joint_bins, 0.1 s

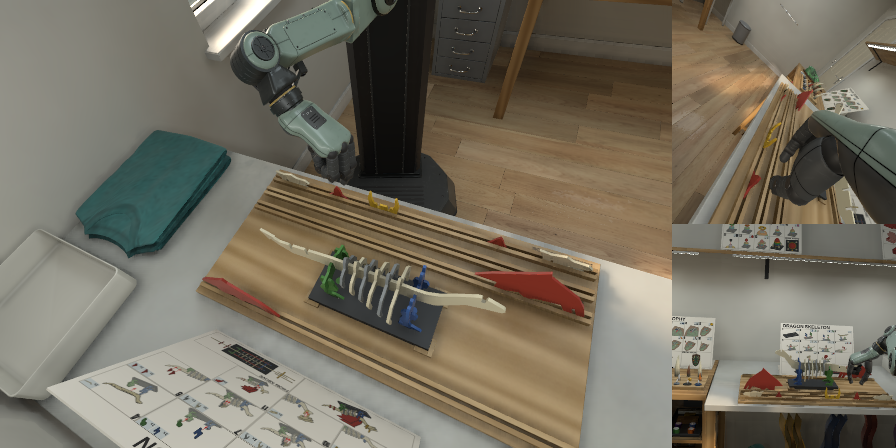R joints 34 1 100 42 -96 -93, 474 -101 110, 16 -1 -99, 46 89 6, 13, tips 20 33 149, 20 79 150, 8 52 89, -14 49 80. Torso joints 795. Base. Camera 936 26 656, -52 -17 -84, -10 99 -14

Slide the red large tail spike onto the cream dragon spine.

129 128 124 128 130 123 27 128 128 128 128 128 128 128 128 128 128 128 128 128 128 128 128
